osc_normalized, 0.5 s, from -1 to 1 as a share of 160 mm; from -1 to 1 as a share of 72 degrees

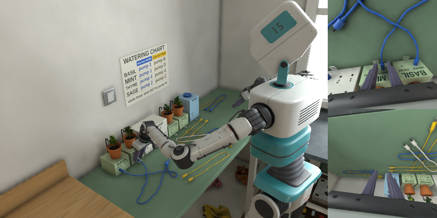R 476 -230 174, 67 0 -74, 0 100 0, 32. L 599 470 43, 40 9 -91, -22 98 0, 31. Base. Camera -502 1090 955, 72 -54 -44, -62 -78 -6

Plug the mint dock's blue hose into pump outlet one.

[0.000, 0.000, 0.000, 0.000, 0.000, 0.000, 0.50, -0.256, -0.182, 0.200, -0.001, 0.005, -0.196, 0.51, 0.000, 0.000, 0.000]
